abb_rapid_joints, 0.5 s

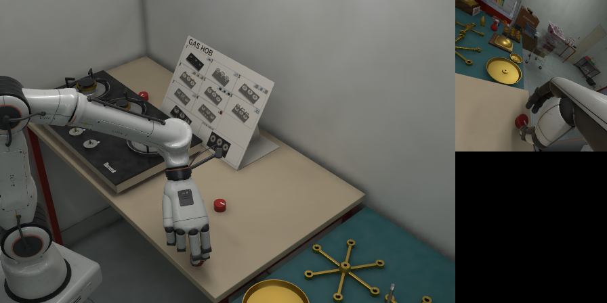R joints 37 -2 125 -62 81 94, 295 -344 57, 1 2 -100, -72 -70 -2, 44, tips 22 34 177, 34 99 178, 9 99 178, -14 57 94, -31 56 84. Torso joints 367. Base. Camera -591 -940 1187, 69 39 -61, 49 -87 0
MoveAbsJ [37.4,-1.7,124.8,-61.7,81.0,93.5], vmax, fine, tool0;
g_MoveTo 44.0;
Set_thumb [21.8,33.6,176.5];
Set_index [33.7,99.0,178.0];
Set_middle [8.9,98.9,178.1];
Set_ring [-13.9,57.1,93.7];
Set_little [-30.6,55.6,84.4];
Set_torso [366.8];
Set_base [0.0,0.0,0.0];

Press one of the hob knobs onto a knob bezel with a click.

MoveAbsJ [37.2,-0.6,125.9,-61.7,78.6,96.5], vmax, fine, tool0;
g_MoveTo 43.8;
Set_thumb [21.7,33.9,176.4];
Set_index [33.7,99.3,178.5];
Set_middle [9.6,98.4,177.5];
Set_ring [-13.9,57.1,93.8];
Set_little [-30.2,55.4,85.2];
Set_base [-0.1,-0.2,0.0];
